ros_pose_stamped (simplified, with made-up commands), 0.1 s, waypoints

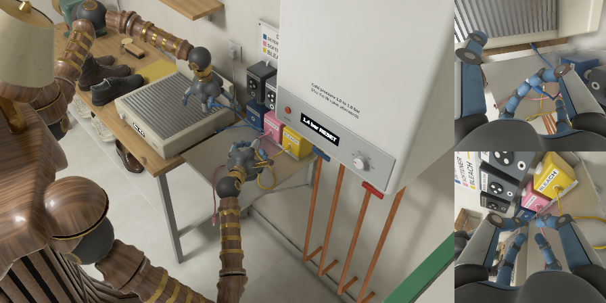R 730 64 1003, 73 64 -26, -39 8 -92, 36, tips 0 -28 179, 28 0 179, 0 28 179, -28 0 179. L 687 339 1043, 19 21 -96, 63 73 28, 0, tips 0 10 161, 115 0 177, 1 -10 161, -115 0 177. Base. Camera 143 -917 2115, 31 64 -70, 88 -47 -4
right_pose: {position: {x: 0.7298, y: 0.0644, z: 1.0034}, orientation: {x: -0.660, y: 0.439, z: -0.159, w: 0.588}}
right_gripper: {position: 0.0362}
right_thumb: {thumb_x: 0.0000, thumb_y: -0.0280, thumb_z: 0.1787}
right_index: {index_x: 0.0278, index_y: 0.0004, index_z: 0.1787}
right_middle: {middle_x: 0.0000, middle_y: 0.0278, middle_z: 0.1788}
right_ring: {ring_x: -0.0278, ring_y: -0.0005, ring_z: 0.1788}
left_pose: {position: {x: 0.6868, y: 0.3392, z: 1.0431}, orientation: {x: 0.346, y: 0.927, z: 0.132, w: 0.053}}
left_gripper: {position: 0.0000}
left_thumb: {thumb_x: 0.0000, thumb_y: 0.0096, thumb_z: 0.1606}
left_index: {index_x: 0.1146, index_y: 0.0004, index_z: 0.1775}
left_middle: {middle_x: 0.0009, middle_y: -0.0101, middle_z: 0.1608}
left_ring: {ring_x: -0.1149, ring_y: -0.0002, ring_z: 0.1774}
base: {forward: 0.0000, left: 0.0000, turn_left: 0.000}

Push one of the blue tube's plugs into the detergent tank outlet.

right_pose: {position: {x: 0.7294, y: 0.0647, z: 1.0027}, orientation: {x: -0.660, y: 0.439, z: -0.159, w: 0.588}}
right_gripper: {position: 0.0363}
right_thumb: {thumb_x: 0.0000, thumb_y: -0.0279, thumb_z: 0.1793}
right_index: {index_x: 0.0278, index_y: 0.0004, index_z: 0.1788}
right_middle: {middle_x: 0.0000, middle_y: 0.0275, middle_z: 0.1782}
right_ring: {ring_x: -0.0277, ring_y: -0.0004, ring_z: 0.1788}
left_pose: {position: {x: 0.6849, y: 0.3619, z: 1.1432}, orientation: {x: 0.482, y: 0.834, z: 0.235, w: 0.134}}
left_thumb: {thumb_x: 0.0000, thumb_y: -0.0113, thumb_z: 0.1407}
left_index: {index_x: 0.1148, index_y: 0.0003, index_z: 0.1776}
left_middle: {middle_x: -0.0001, middle_y: 0.0200, middle_z: 0.1278}
left_ring: {ring_x: -0.1151, ring_y: -0.0002, ring_z: 0.1775}
base: {forward: 0.0001, left: -0.0001, turn_left: 0.000}
